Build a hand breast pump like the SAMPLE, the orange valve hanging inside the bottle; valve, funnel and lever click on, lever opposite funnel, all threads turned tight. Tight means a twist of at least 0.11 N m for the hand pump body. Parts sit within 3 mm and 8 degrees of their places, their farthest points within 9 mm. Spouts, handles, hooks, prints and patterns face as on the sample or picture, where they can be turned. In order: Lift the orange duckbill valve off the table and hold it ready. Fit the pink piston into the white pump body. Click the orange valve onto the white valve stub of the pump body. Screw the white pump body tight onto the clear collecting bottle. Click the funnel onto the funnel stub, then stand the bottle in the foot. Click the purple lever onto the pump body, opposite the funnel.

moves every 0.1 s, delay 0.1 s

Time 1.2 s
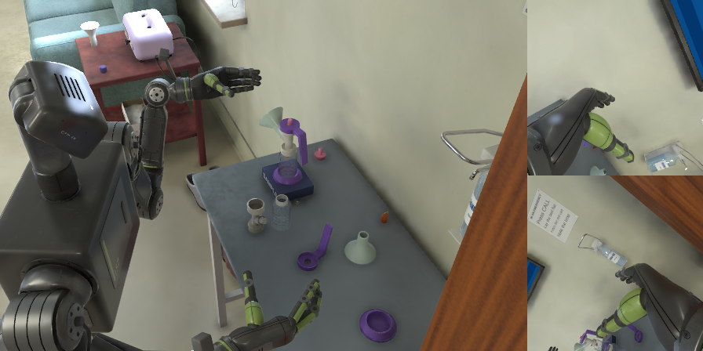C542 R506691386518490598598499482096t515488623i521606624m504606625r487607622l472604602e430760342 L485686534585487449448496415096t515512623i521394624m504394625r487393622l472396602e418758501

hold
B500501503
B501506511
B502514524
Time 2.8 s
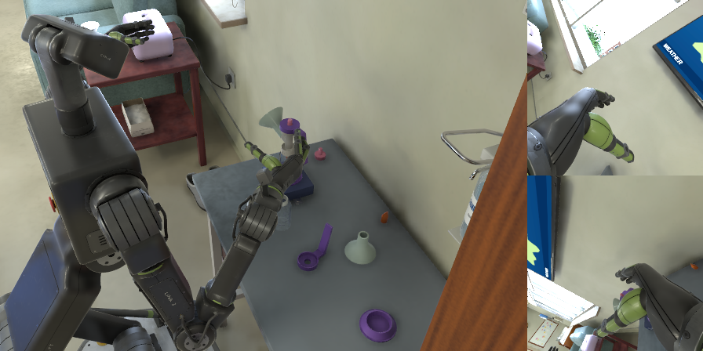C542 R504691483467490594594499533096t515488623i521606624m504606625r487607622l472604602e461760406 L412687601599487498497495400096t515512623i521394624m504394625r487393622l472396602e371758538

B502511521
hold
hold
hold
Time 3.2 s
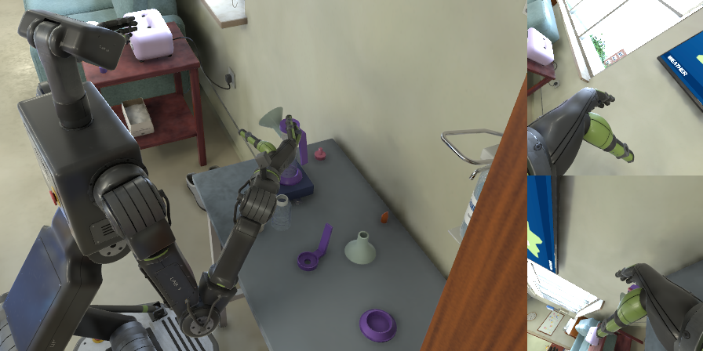C542 R500691495460490591592499540096t515488623i521606624m504606625r487607622l472604602e462760415 L400686606599487505505496400096t515512623i521394624m504394625r487393622l472396602e363758541

hold
hold
hold
hold
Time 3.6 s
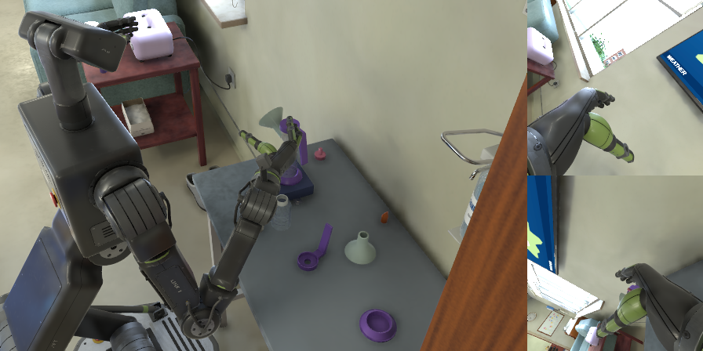C542 R501691494460490591592499540096t515488623i521606624m504606625r487607622l472604602e462760415 L400686605599487505505496400096t515512623i521394624m504394625r487393622l472396602e364758541

hold
hold
hold
Li501500500r500511501l500502501
Li502500500m501500500r500542494l502524507
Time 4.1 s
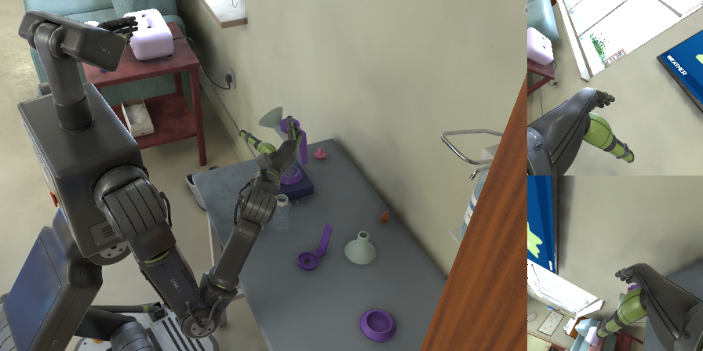C542 R500691494460490591592499540096t515488623i521606624m504606625r487607622l472604602e462760415 L400686606599487505505496400096t515512623i521394624m504394625r487393622l472396602e363758541

Li502500500m502500500r502563467l506554496
Lr503551448l507561468
Lr502523457l505538455
Ll501511465
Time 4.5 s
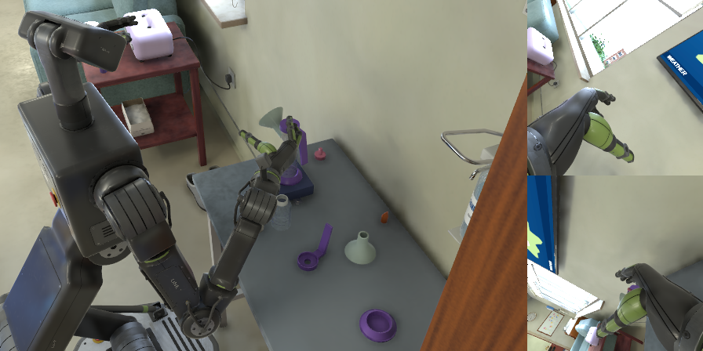C542 R500691494460490591592499540096t515488623i521606624m504606625r487607622l472604602e462760415 L400686606599487505505496400096t515512623i523395624m505394625r488450602l476438605e363758541

Ll500500486
Lr500500498l500498495
Lr500500498l500499497
Ri501500500r500489501l500498501 Lr500500498
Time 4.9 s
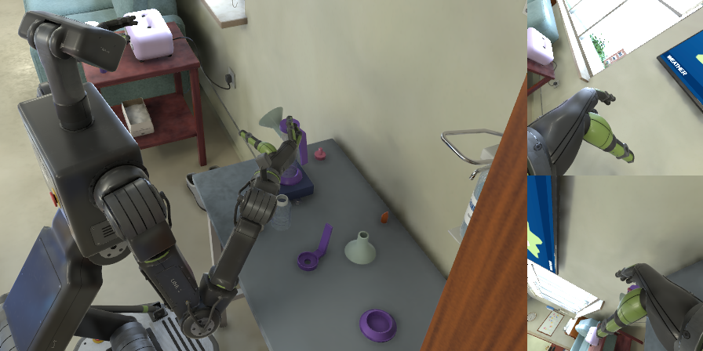C542 R500691494460490591592499540096t515488623i521606624m504606625r487607622l472604602e462760415 L400686606599487505505496400096t515512623i523394624m506394625r490461570l478461562e363758541

Ri502500500m501500500r500458494l502476507 Lr500500498l501500499
Ri502500500m502500500r502437467l506446496 Ll501500499
Rm502500500r503450448l507439468 Lr500500498
Rr502477457l505462455 Lr500499499
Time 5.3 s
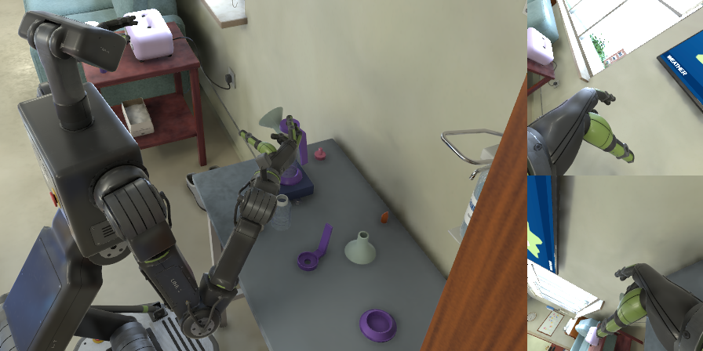C542 R500691494460490591592499540096t515488623i523605624m505606625r488550602l476562605e462760415 L400686606599487505505496400096t515512623i523394624m506394625r490461567l479461560e363758541

Rl501489465 Lr500499499
Rl500500486
Rr500500498l500502495
R499495500502499501500r500500498l500501497
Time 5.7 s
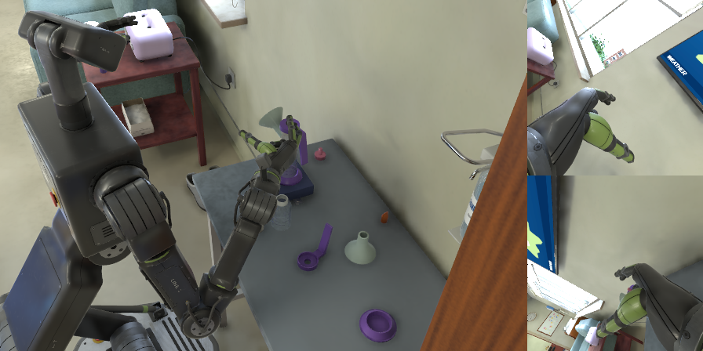C542 R500691494460490591592499540096t515488623i523606624m506606625r490539570l478538563e462760415 L400686606599487505505496400096t515512623i523394624m506394625r490460566l479461560e363758541

R497489501505497503500r500500498e504499502
R494480501510493507500r500500498e509497498
R492472500514489511500l501500499e510497504
R490464499517486514500r500500499e510497513
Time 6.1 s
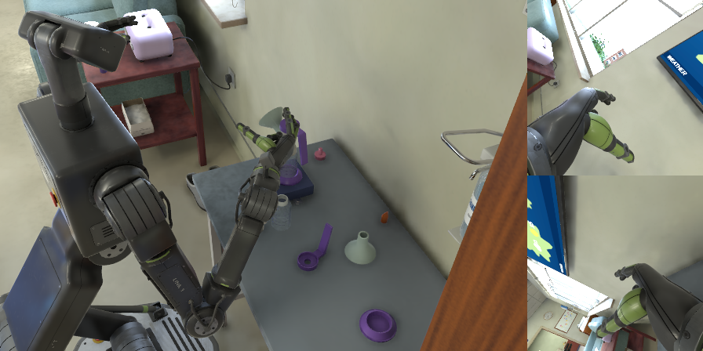C542 R498684494455478586588501547096t515488623i523606624m506606625r490539568l478539560e464760415 L400686606599487505505496400096t515512623i523394624m506394625r490460566l479461560e363758541

R488458497519483517500r500501499e512496513
R488457494519481519500e513495512
R490459492518480520500r500501499e514494509
R493461490517479520500e513494510
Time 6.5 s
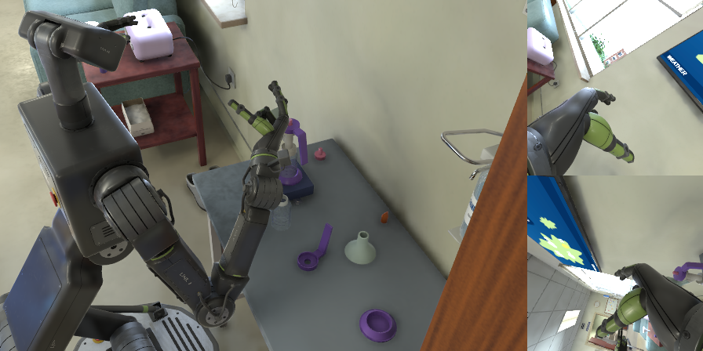C542 R493665492445444562572507569096t515488623i523606624m506606625r490540567l479539560e469758421 L400686606599487505505496400096t515512623i523394624m506394625r490460566l479461560e363758541

R496463488516478521500e514493508
R498466487514477521500e513493508
R500468487513476521500e514492505
R503470488512476521500e512493510
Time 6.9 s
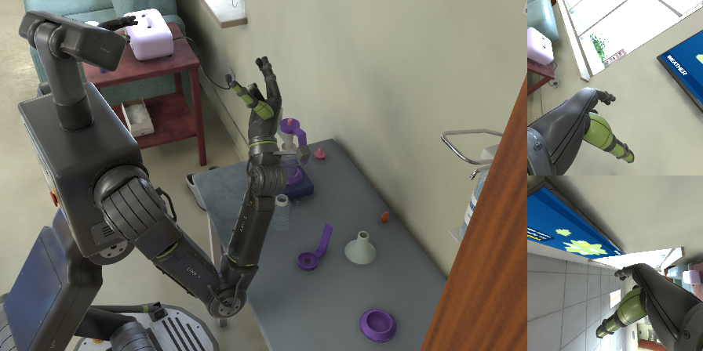C542 R491649486452417529542507590096t515488623i523606624m506606625r490540566l479539560e476755424 L400686606599487505505496400096t515512623i523394624m506394625r490460566l479461560e364758541

R505473489510476521500e510494513
R507475490509475521500e513492507
R509477491508474521500e513491505
R512479492507474521500e510492509
